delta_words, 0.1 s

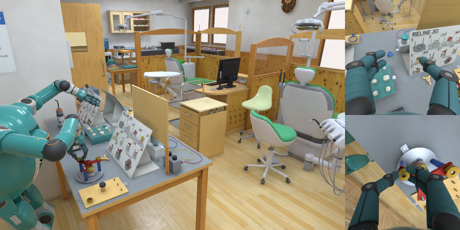R -543 704 1194, 2 100 1, 100 -2 5, 15, tips 0 -16 145, 12 15 146, -12 18 146. L -519 487 1554, 80 57 18, 25 -5 -97, 73, tips 0 46 145, 12 -45 147, -12 -44 147. Base. Camera 801, 0 35 94, 100 1 0

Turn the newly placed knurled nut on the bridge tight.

R right 1 up 1 cw 12 close 15t500523488i500483493m500480491 L right 0 open 1t500501500i500499500m500500500 B500500500
